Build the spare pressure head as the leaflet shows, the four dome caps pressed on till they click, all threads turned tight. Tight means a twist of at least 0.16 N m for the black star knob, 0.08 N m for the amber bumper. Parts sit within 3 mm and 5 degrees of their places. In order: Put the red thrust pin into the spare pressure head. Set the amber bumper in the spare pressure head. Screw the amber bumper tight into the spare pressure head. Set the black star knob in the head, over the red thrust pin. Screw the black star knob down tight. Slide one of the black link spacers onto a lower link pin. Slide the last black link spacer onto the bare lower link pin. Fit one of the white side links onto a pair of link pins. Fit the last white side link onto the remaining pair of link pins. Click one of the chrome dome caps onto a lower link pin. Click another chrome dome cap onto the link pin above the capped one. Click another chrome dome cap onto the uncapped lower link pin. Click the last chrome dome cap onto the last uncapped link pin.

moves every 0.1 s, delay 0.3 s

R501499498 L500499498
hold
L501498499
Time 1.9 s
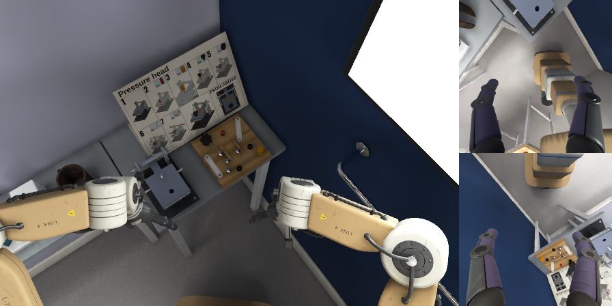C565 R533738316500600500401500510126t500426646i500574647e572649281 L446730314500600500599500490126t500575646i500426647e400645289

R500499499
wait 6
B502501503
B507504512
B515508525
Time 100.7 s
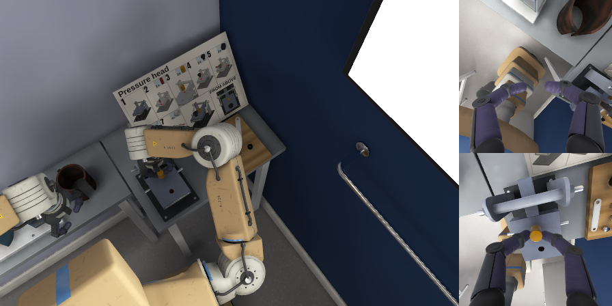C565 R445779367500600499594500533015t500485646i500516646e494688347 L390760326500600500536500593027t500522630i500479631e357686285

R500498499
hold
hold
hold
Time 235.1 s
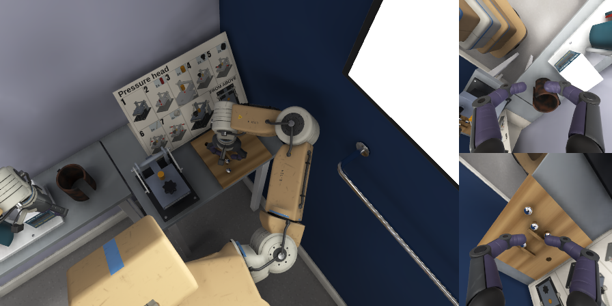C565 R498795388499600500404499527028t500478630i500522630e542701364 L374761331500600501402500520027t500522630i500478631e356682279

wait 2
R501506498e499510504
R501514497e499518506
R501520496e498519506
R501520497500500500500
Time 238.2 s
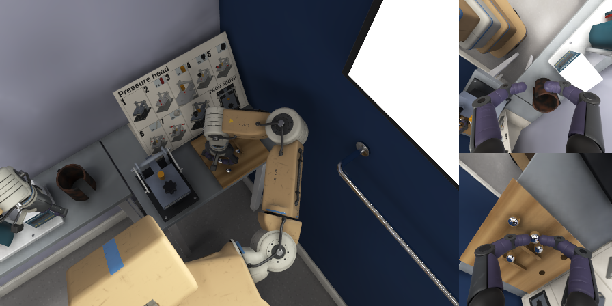C565 R492804387500600500404500527012t500484630i500513631e537708367 L374761331500600501402500520027t500522630i500478631e356682279

hold
Rt500510494i500486492
Rt500505498i500493497
Rt500499500i500499500
R500498499t500498500i500502500
R500497499t500495500i500505500
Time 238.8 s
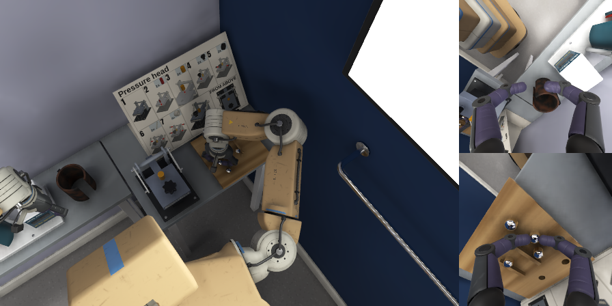C565 R492806386499600500404499527012t500485630i500513630e536710368 L374761331500600501402500520027t500522630i500478631e356682279

R500494499t500492501i500509500
R500488499t500495500i500507500
R500484499t500499499
R501484499t500501499
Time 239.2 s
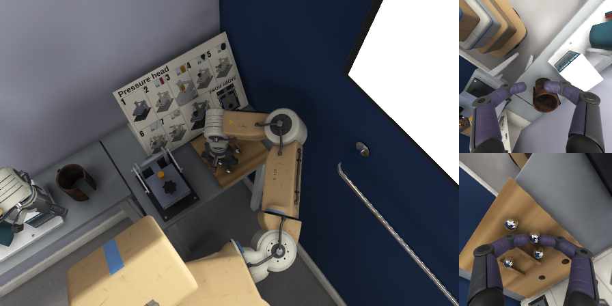C565 R492806386499600500404499527016t500482630i500515630e536710368 L374761331500600501402500520027t500522630i500478631e356682279

R501488499
R500493498
hold
hold
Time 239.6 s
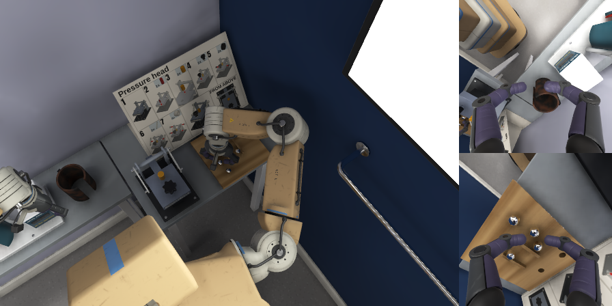C565 R492800387499600500404499527027t500478630i500521630e537707367 L374761331500600501402500520027t500522630i500478631e356682279

hold
R502496502499509499500
R504493506499519499500e494497500
R503491512500528499500
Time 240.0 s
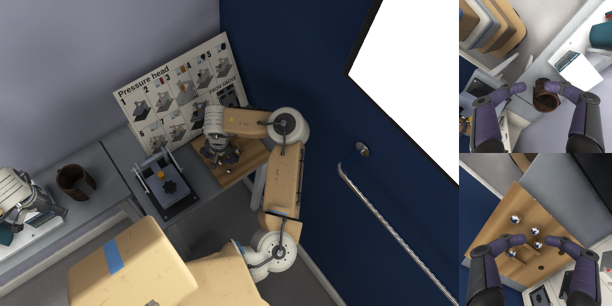C565 R492799386499600500404499527027t500478630i500522630e537707366 L374761331500600501402500520027t500522630i500478631e356682279

R502489516501531499500
R500491515500525500500
R498494512501517501500
R498497506
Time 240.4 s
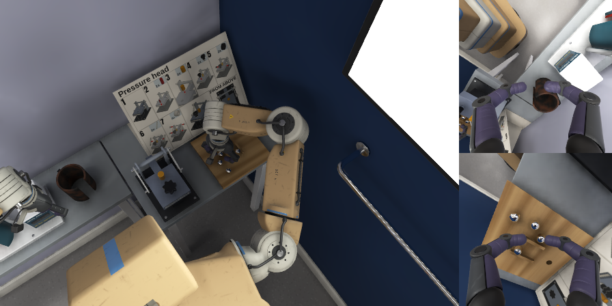C565 R493797390500600499413501549027t500478630i500522630e536706366 L374761331500600501402500520027t500522630i500478631e356682279

R499498501501502500500
hold
hold
R500506499
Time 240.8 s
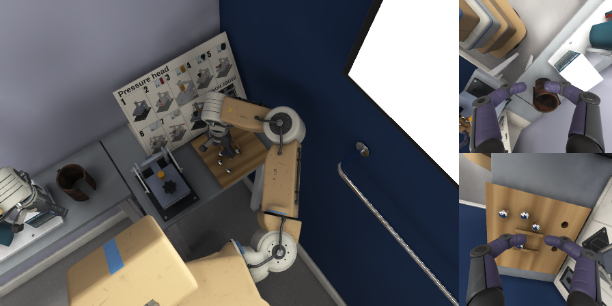C565 R492795395500600500429500570027t500478630i500522630e535706367 L374761331500600501402500520027t500522630i500478631e356682279

R500514499
R500519499
R500520498
R500517498
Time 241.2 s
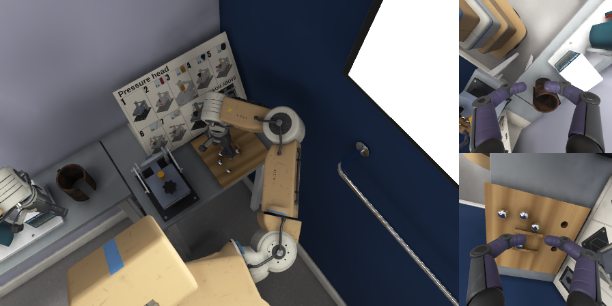C565 R492796395500600500429500570027t500478630i500522630e534707367 L374761331500600501402500520027t500522630i500478631e356682279

R500512498
R500505499
R500500499
hold
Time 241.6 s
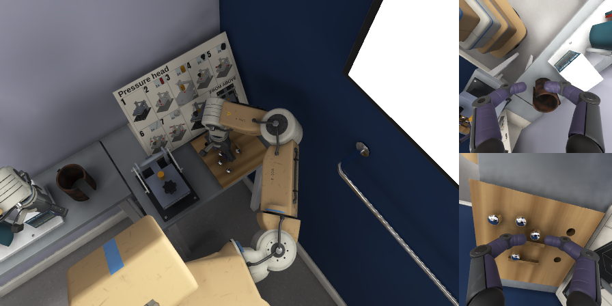C565 R492804395500600500429500570027t500478630i500522630e534712368 L374761331500600501402500520027t500522630i500478631e356682279

hold
Rt500505500i500495500
hold
Rt500504500i500495500
Rt500503500i500495500
Ri500495500
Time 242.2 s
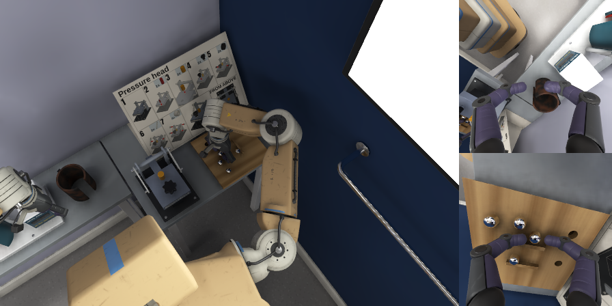C565 R492806395500600500429500570025t500479630i500521630e534713368 L374761331500600501402500520027t500522630i500478631e356682279

Rt500503500i500495500
Rt500499500i500499500
Rt500504497i500492495
Rt500509494i500485490
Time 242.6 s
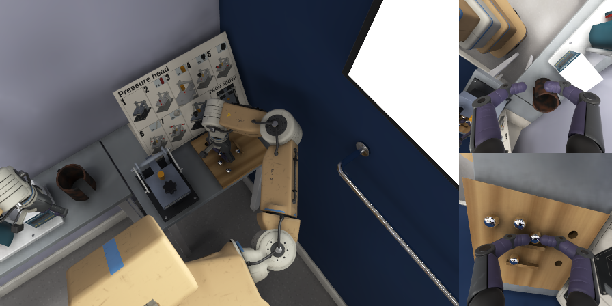C565 R492806395500600500429500570014t500484630i500514631e534713368 L374761331500600501402500520027t500522630i500478631e356682279

Rt500513491i500480486
R500495499t500513492i500481487
R500489499t500514492i500479487
R497482496499504501500
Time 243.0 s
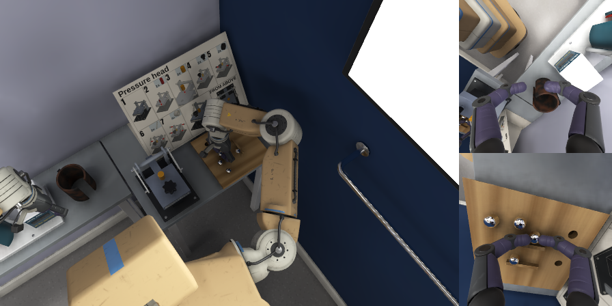C565 R492806395500600500429500570011t500485629i500512630e534713368 L374761331500600501402500520027t500522630i500478631e356682279

R491477491498510502500e496489498
R485478487492515508500e504493498
R481483486484518518500
R482489487476519526500
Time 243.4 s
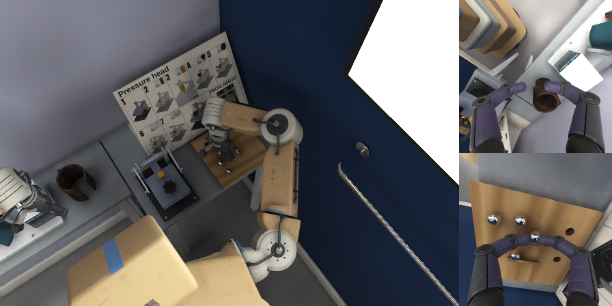C565 R492802395499600500430500572011t500485630i500513630e534711368 L374761331500600501402500520027t500522630i500478631e356682279

R483492489472517528500
R484494489470515529500
R483495489469513529500
R483496489468511528500
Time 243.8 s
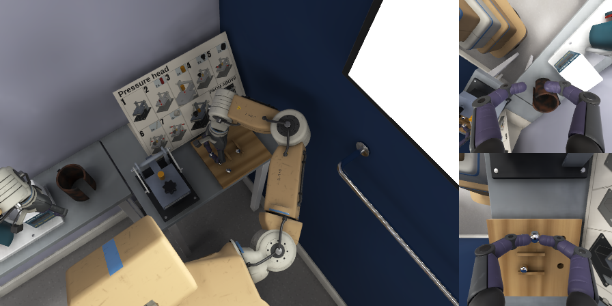C565 R484795389476595482449503586011t500485630i500513630e541713367 L374761331500600501402500520027t500522630i500478631e356682279

R484497489468508527500
R483498488468506527500e482545500
R481499487467505526500
R483498486473503521500
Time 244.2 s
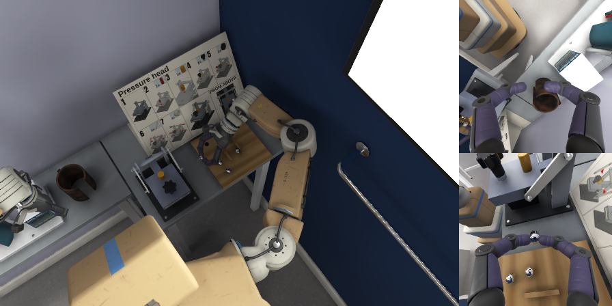C565 R475792385436562455461525589011t500485630i500513631e546727367 L374761331500600501402500520027t500522630i500478631e356682279

R484499486480502516500
R489498490489501509500
R494499494495501504500
hold
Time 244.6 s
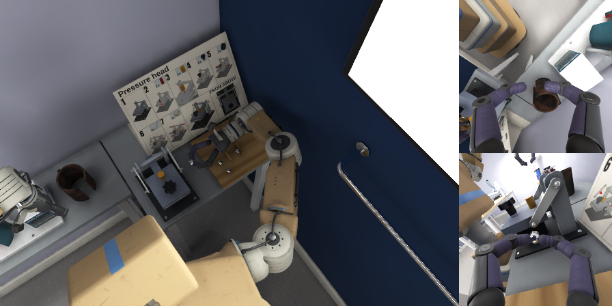C565 R468791380419513442454547575011t500485630i500513631e538745367 L374761331500600501402500520027t500522630i500478631e356682279

hold
hold
hold
hold
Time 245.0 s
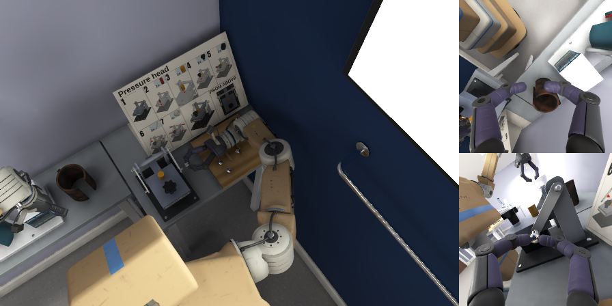C565 R465790378418500443451551571011t500485630i500513631e535751365 L374761331500600501402500520027t500522630i500478631e356682279

R499498497i500478485
hold
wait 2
R499498498
R498499496
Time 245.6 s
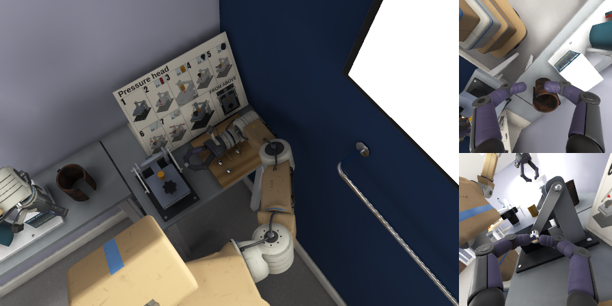C565 R464790378418500443451550571011t500485630i500512630e535751365 L374761331500600501402500520027t500522630i500478631e356682279

R496500495
R496500495501501500500
R496499495
R496499495
R495498495
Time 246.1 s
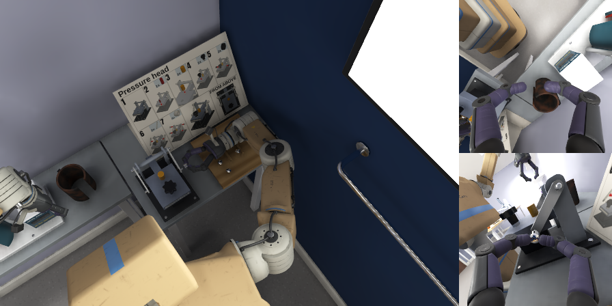C565 R463791377418500443451550571011t500485630i500512630e535751365 L374761331500600501402500520027t500522630i500478631e356682279

R495498495
R495498494
R495498494
R495498495
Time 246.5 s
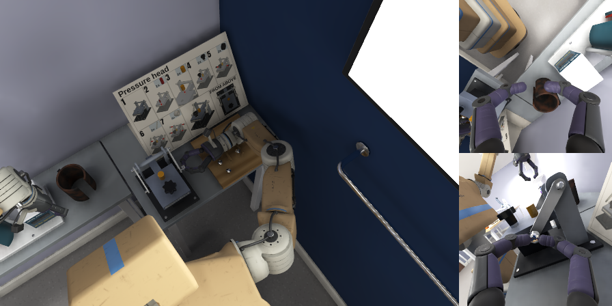C565 R461791376418501443451550572011t500485630i500512630e536752365 L374761331500600501402500520027t500522630i500478631e356682279

R500498498
R500498498
hold
hold
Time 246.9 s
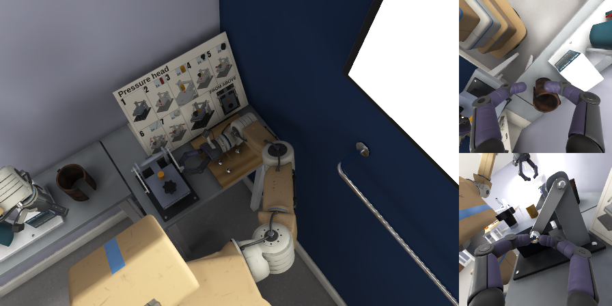C565 R461791375417501444451550572011t500485629i500513630e536752364 L374761331500600501402500520027t500522630i500478631e356682279

hold
hold
R495498495
R491498492
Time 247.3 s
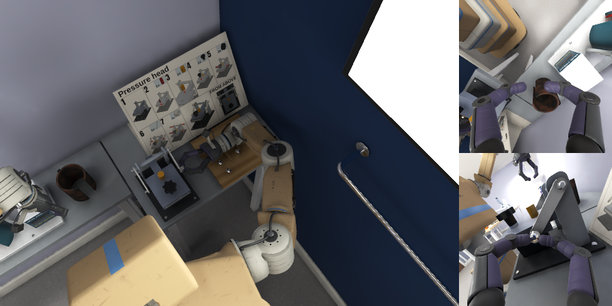C565 R461791375418501443451550572011t500485630i500512630e536752365 L374761331500600501402500520027t500522630i500478631e356682279

R488498490
R486498488
R485498487
R485498487i500479488
hold
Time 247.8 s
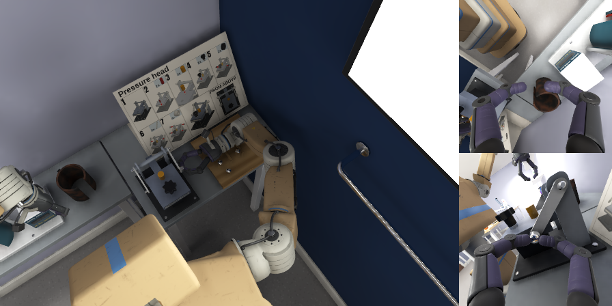C565 R460791375417501444452550572012t500485629i500513629e536753364 L375761331500600500402500520027t500522630i500478631e356682279

R487498489
R493498493
R499498497
R502498500
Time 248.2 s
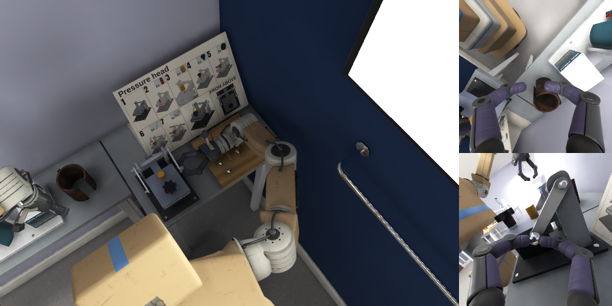C565 R459791374417501444452550572013t500484626i500513626e537753364 L375761331500600501402500520027t500522630i500478631e355682278

R504498501
hold
R502498500
Rt500514491i500478486
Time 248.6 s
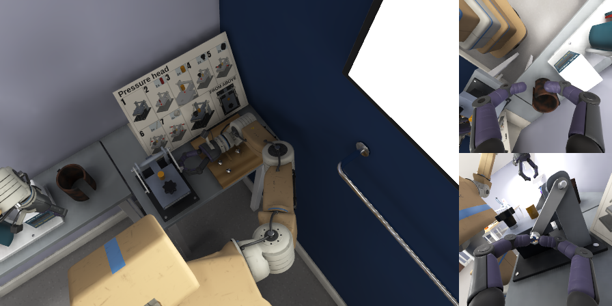C565 R460791375418501443451550572012t500485629i500513629e536752365 L374761330501600501402500520027t500522630i500478631e355682278

hold
hold
Rt500508495i500488493
R502498500t500500499i500499500
